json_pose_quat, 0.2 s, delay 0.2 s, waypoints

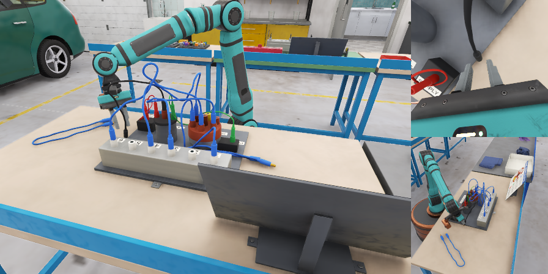R 618 -365 53, 17 26 -95, 83 -56 0, 30. Base. Camera 1303 219 485, -81 -29 -50, -34 94 0
{"arm": {"position": [0.618, -0.365, 0.053], "rotation": [0.075, -0.871, -0.466, -0.139], "gripper": 0.030}, "base": [0.000, 0.000, 0.000]}

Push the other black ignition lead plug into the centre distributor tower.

{"arm": {"position": [0.627, -0.350, 0.032], "rotation": [0.074, -0.875, -0.458, -0.139]}}
